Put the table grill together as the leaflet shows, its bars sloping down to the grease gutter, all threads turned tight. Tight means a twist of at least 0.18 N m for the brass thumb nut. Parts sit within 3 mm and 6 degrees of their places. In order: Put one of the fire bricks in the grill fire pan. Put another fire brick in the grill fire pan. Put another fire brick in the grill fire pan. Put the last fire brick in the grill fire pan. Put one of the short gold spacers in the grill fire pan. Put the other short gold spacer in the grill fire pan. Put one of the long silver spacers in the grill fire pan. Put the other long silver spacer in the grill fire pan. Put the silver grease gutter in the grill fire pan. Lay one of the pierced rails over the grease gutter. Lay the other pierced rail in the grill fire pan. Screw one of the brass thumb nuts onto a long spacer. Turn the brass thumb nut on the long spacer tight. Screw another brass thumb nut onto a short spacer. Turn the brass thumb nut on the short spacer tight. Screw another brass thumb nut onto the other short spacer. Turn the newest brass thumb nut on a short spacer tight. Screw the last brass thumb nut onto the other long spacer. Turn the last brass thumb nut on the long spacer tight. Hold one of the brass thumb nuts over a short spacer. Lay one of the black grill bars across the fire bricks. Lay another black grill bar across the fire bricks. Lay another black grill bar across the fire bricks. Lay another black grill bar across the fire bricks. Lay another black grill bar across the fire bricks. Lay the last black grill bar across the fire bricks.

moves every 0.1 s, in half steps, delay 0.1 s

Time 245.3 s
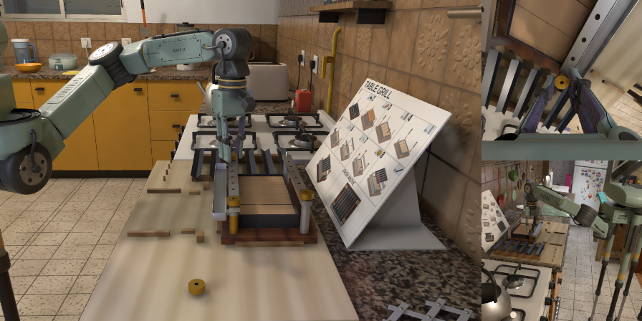C520 R497573474500600500413500450024e419528516

R500500500500508500500
R500500500500550500500
R500500500500596500500
R500500500500622500500e520544513
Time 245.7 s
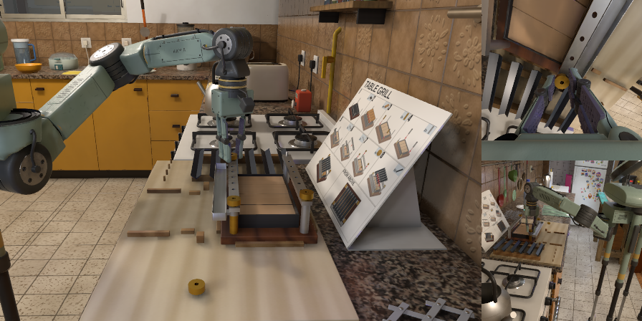C520 R497573474500600500404500471023e421533517

R500500500500626500500
R500500500500628500500e518540509
R500500500498626499500e515530506
R500500500500626500500e505512503
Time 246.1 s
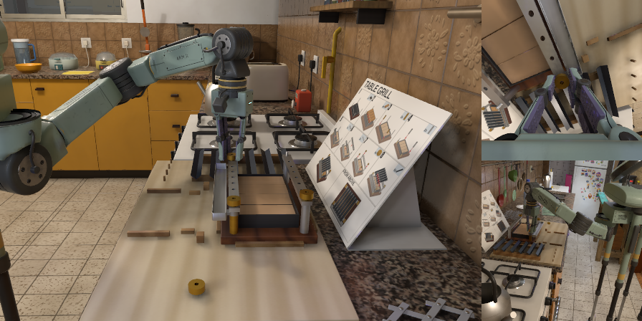C520 R497573474500600500417500556023e424540519

R500500500500630500500e502504501
R500500500500630500500e498496499
R500500500500626500500e500500500
R500500500500628500500e500500500
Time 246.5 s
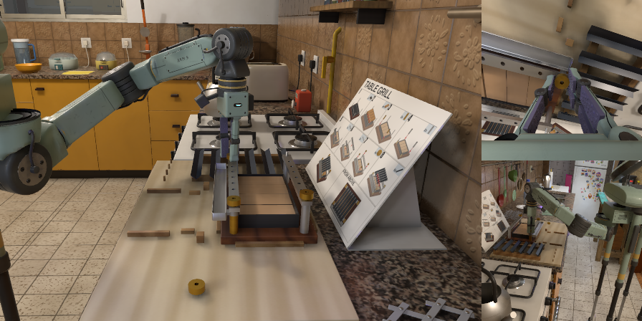C520 R497573474500600500492500600023e424541519

R500500500500628500500e502504501
R500500500500628500500e498496499
R500500500500626500500e500500500
R500500500499630502500e498498499
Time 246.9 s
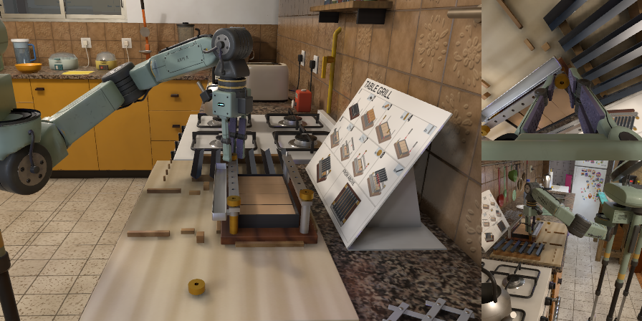C520 R497573474500600500573499568023e424541519

R500500500499630502500e500502500
R500500500500626500500e497498501
R500500500498626499500e499502502
R500500500498628499500e500498500
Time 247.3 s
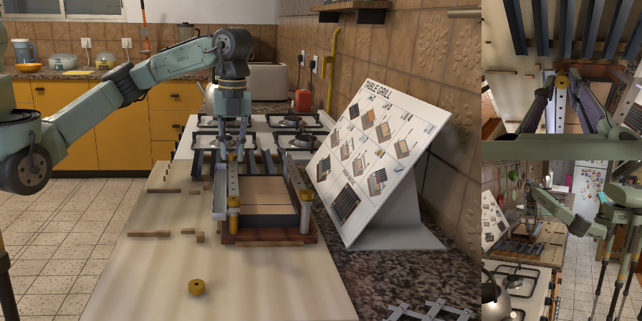C520 R497573474500600501599500485023e424541519

R500500500500628500500e502504501
R500500500500628500500e500498500
R500500500500628500500e500502500
R500500500500626500500e498498499
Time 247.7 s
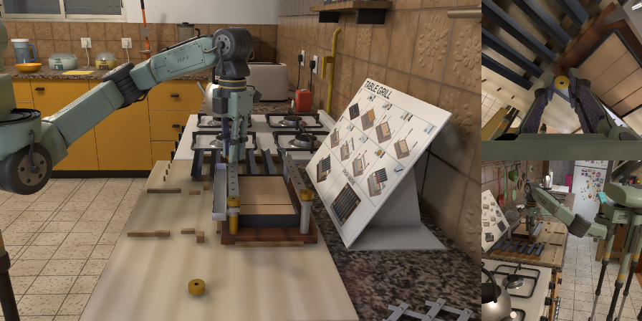C520 R497573474500600500549500413023e424541519

R500500500500618500500e504510502
R500500500500578500500
R500500500500522500510
R499500502500456500500e492486498
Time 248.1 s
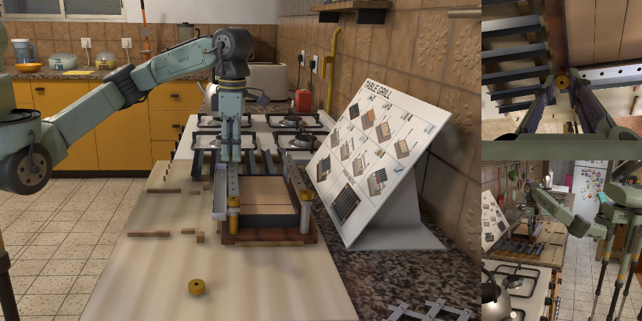C520 R497573474500600501485501401023e425542519

R499500502500404500500e482468495
R499500502500378500500e480458492
R498498499500372500500e481456490
R500498500500372500500
